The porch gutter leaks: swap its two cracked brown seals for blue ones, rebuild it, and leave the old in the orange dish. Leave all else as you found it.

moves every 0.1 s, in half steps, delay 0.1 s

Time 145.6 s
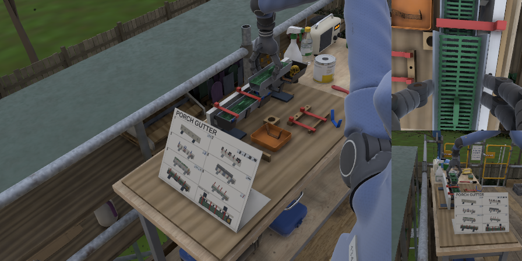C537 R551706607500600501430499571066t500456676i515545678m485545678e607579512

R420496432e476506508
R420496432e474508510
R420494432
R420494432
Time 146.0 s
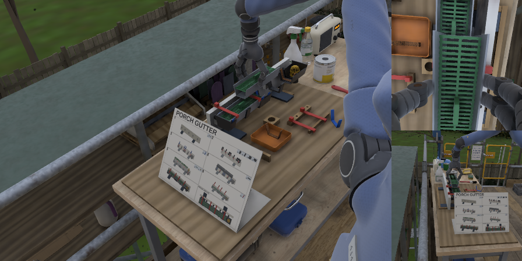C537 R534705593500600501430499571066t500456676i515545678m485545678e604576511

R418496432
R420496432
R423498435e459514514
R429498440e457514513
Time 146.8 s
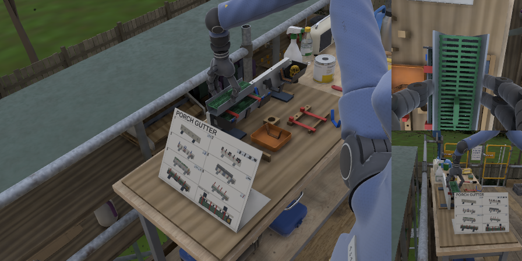C537 R504706570500600501430499571066t500456676i515545678m485545678e594578514

hold
hold
R502504498
R502512498502500498500
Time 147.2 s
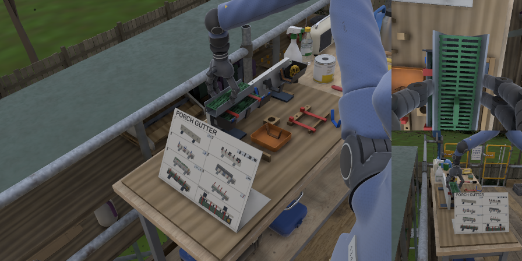C537 R503707569499600501430499571066t500456676i515545678m485545678e594578514

R502512498
R503508496t500529493i500474495m500475495
R503504496t500510498i500491499m500491499
Rt500499500i500501500m500501500
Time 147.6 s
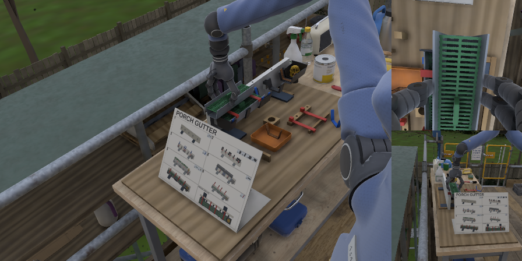C537 R503710569500600501430499571066t500456676i515545678m485545678e593580515

R503498496t500498500i500502500m500502500
Rt500498500i500503500m500503500
Rt500497500i500504500m500504500
Rt500493500i500506500m500506500
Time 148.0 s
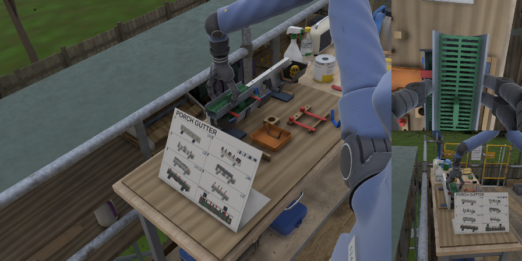C537 R503710569500600501430499571072t500453676i515547678m485548678e593580515

Ri500504500m500504500
Rm500502500
R502492498
R502478498
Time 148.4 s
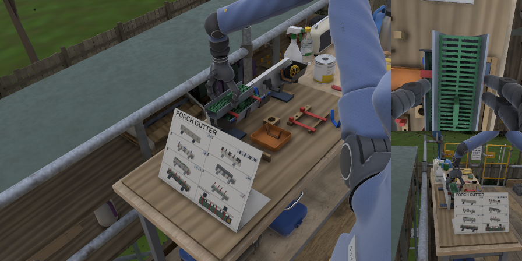C537 R503710569500600501430499571083t500447676i515552678m485552678e593580515

R504466499t500498500i500502500m500502500
R512464504
R524470516500500502500
R547480536497498504500e518500499
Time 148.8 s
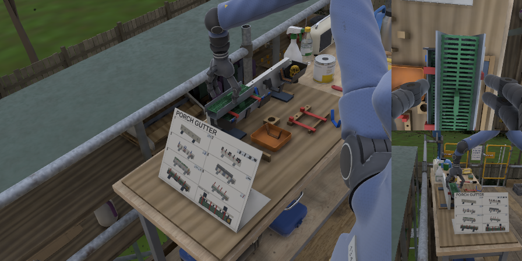C537 R504706570500600501430499571085t500445676i515553678m485553678e594578513

R568488554495498507500e528506501
R581494564492498509500
R585496566490496511500
R587498567490496511500
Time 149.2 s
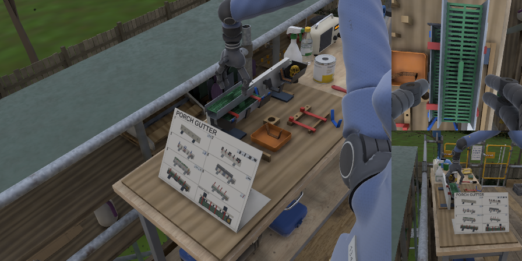C537 R517703581495600498429498570087t500445676i515554678m485554678e602577512

R585496566492496511500
R585496566492496511500
R585496566492494511500
R586498569492496511500
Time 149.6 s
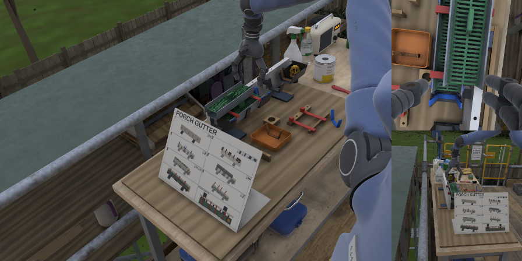C537 R535703596487599490427497568087t500444676i515554678m485554678e609581513

R587498567490496511500
R585498566490496511500
R583498566492496509500
R583500566492496509500
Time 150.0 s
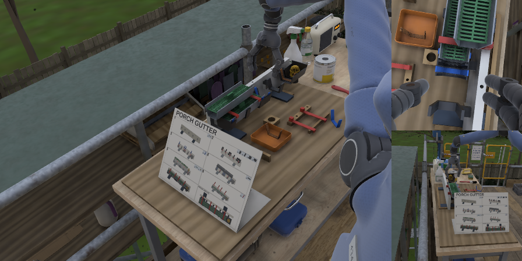C537 R553703611479596482425496566087t500444676i515554678m485554678e608587517

R585504566492496511500
R583512566492496511500e446598548
R581522564492496511500e452622549
R574534556492496509500
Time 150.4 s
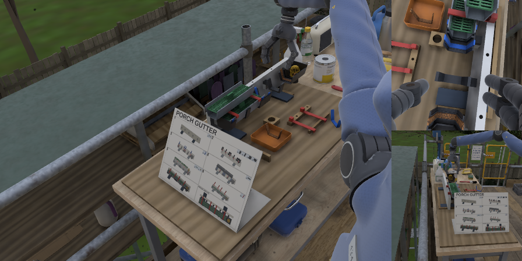C537 R571704626472593474423494563087t500444676i515554678m485554678e600600524

R566546545493498507500
R543550525495498503500e495632530
R519544505e499592518
R505520495502500502500e496562510
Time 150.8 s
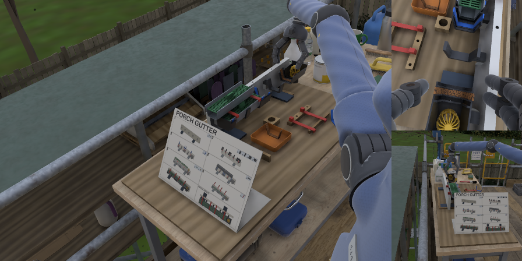C537 R585713637468589468421494562087t500444676i515554678m485554678e596624531

R499506492
hold
hold
R501510496
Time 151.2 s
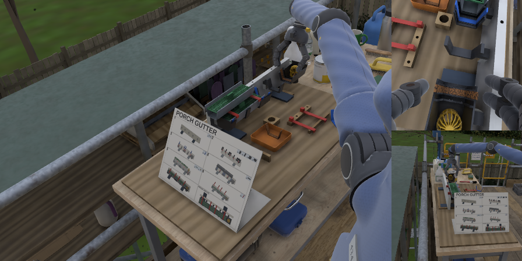C537 R585716637468589468421493561087t500444676i515554678m485554678e597627532

R499518496
R499522494
R499516492
R501510492
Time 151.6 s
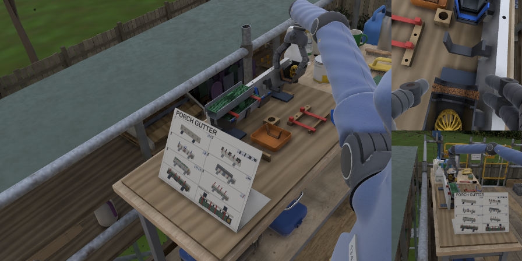C537 R585720637468589468421493561087t500444676i515554678m485554678e596630532

R501504492t500505500i500496500m500496500
R499500494t500504500i500498500m500498500
Rt500506500i500496500m500496500
R499496494t500506500i500495500m500496500
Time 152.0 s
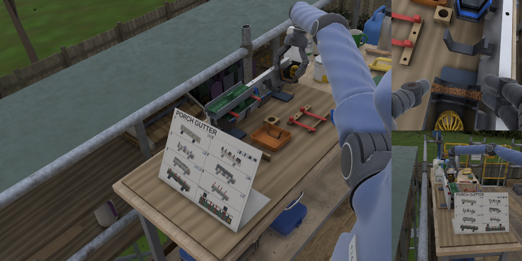C537 R585722637468589468421493562081t500448676i515552678m485551678e596631532

Rm500496500
Rt500506500i500496500m500495500
hold
Rt500504500i500499500m500497500
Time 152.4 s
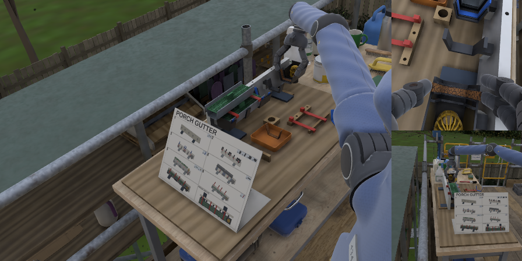C537 R585722637468589468421493562076t500449676i515546678m485550678e596631532

Rt500503500i500501500
Rt500502500m500498500
R499486492
R499472492i500501500
R501454494t500502500m500498500
R499446492i500501500
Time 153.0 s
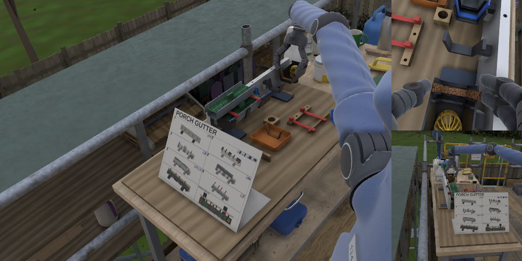C537 R585719637468589468421493562077t500449676i515547678m485550678e596629532

R495448483
R491456470
R479470444
R468480422t500501500
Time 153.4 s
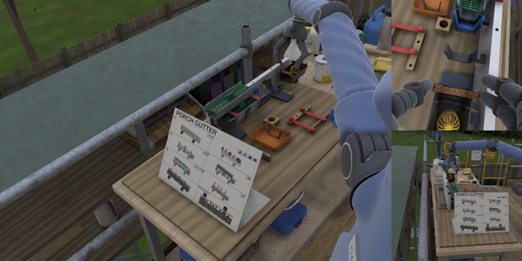C537 R583710635468589468422493562076t500450677i515548678m485549678e597618530

R464486409500500500500
R463490405
R461494403
R459494402
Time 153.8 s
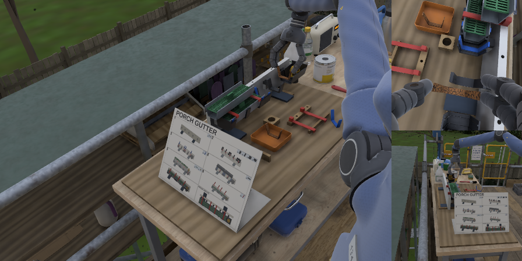C537 R576707617467589469422493562075t500450677i515548678m485549678e610598521

R459496400e557474471
R460496398
R458496396
R458498398
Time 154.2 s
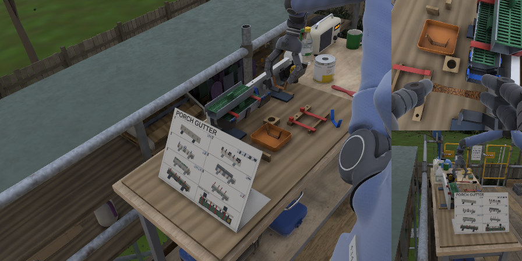C537 R568707599468590469422493562075t500450677i515548678m485549678e628589512

R458502398
R459504400
R459510400
R459518402
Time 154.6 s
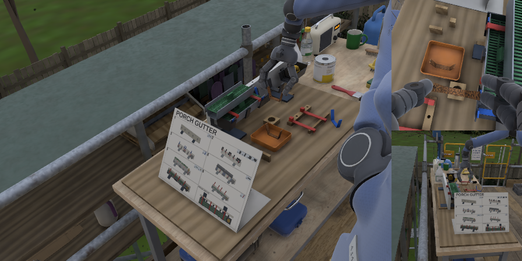C537 R557708575467590470422493562075t500450677i515548678m485549678e642588505

R460532407e524526500
R465546413
R471564428
R480580446
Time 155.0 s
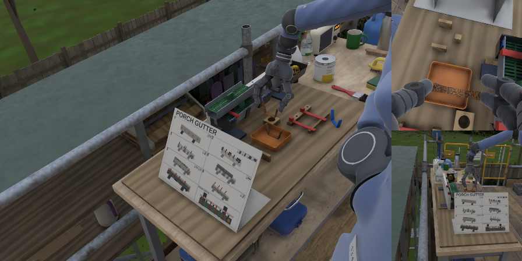C537 R550713557467589469422493562075t500451677i515548678m485549678e650592502

R489574468
R494556485
R501530494
R503510496
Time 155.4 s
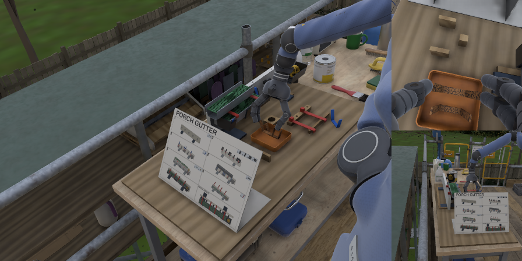C537 R545730547467589469422493562075t500451677i515548678m485549678e651600506

hold
hold
R500512498
R500528498
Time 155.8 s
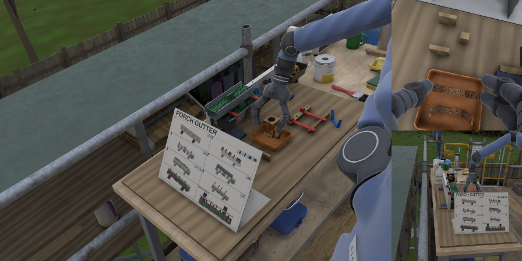C537 R546732547467589469422493562075t500451677i515548678m485549678e651601506

R500534498
R502528498
R503520496
R503512496
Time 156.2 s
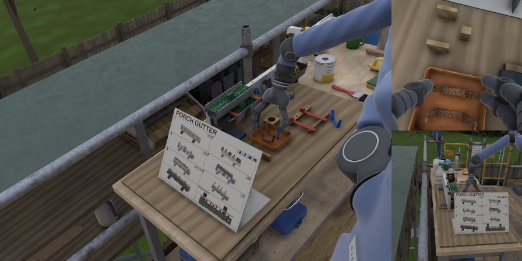C537 R545739547467589469422493562075t500451677i515548678m485549678e649604509

R502506498t500499500i500502500m500501500
Rt500496500i500505500m500504500
Rt500494500i500507500m500505500
Rt500494500m500505500
